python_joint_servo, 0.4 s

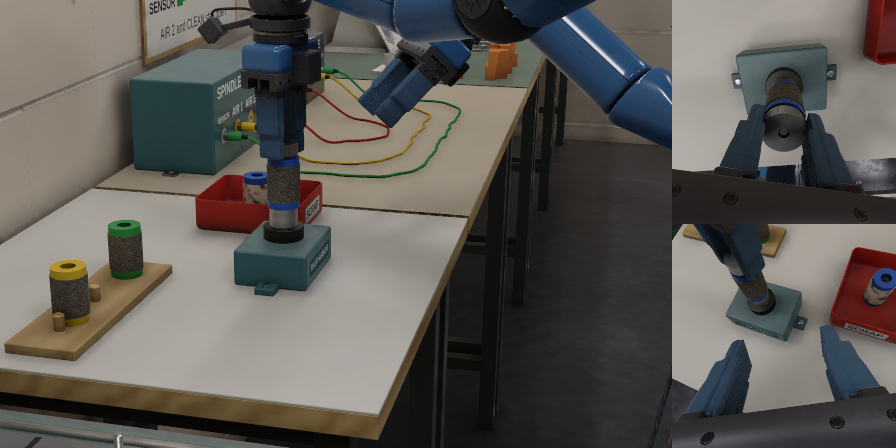R joints 33 -12 138 34 -93 141, 429 -295 190, 67 22 -71, 31 -95 0, 62. L joints -43 53 46 0 -100 -164, 543 -214 161, 0 0 -100, -45 -89 0, 35. Torso joints 711. Camera 410 1070 490, 5 -95 -32, -100 -5 0
right.servo_j([0.575, -0.218, 2.412, 0.585, -1.626, 2.460])
right.gripper.move(0.062)
left.servo_j([-0.748, 0.932, 0.806, 0.001, -1.742, -2.864])
left.gripper.move(0.035)
torso.move(0.711)

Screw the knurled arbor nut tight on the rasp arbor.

right.servo_j([0.577, -0.218, 2.412, 0.586, -1.626, 2.459])
left.servo_j([-0.747, 0.933, 0.803, 0.008, -1.740, -2.936])
left.gripper.move(0.056)
